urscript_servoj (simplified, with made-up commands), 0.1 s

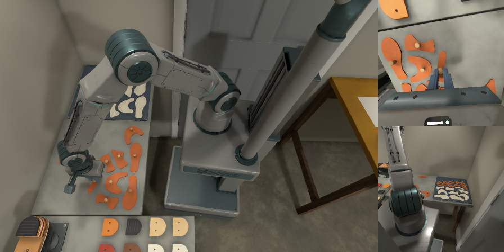R joints -34 44 0 103 0 33 -59, 485 288 854, 0 0 -100, 100 6 0, 11. Torso joints 552. Base. Camera 159 539 1687, -1 -55 -84, -99 -11 8
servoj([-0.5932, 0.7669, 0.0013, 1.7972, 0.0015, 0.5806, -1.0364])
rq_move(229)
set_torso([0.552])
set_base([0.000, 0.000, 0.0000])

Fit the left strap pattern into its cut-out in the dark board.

servoj([-0.5876, 0.7333, -0.0305, 1.8242, 0.0408, 0.5873, -0.9526])
rq_move(254)
set_base([0.000, 0.000, -0.0002])
